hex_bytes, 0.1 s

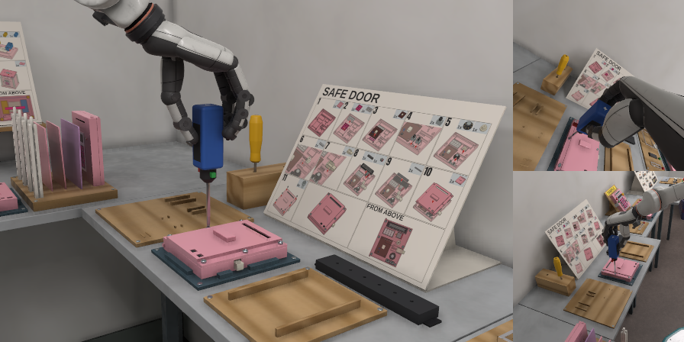R -80 161 907, 13 99 8, 88 -15 45, 36, tips 26 38 176, 30 96 178, 5 94 177, -18 91 173, -39 94 155. Base. Camera 362, 0 25 97, 100 -1 0

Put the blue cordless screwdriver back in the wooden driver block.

8037FA7F38118037DCD8A800800800800800800800800800800800800800800800800800800
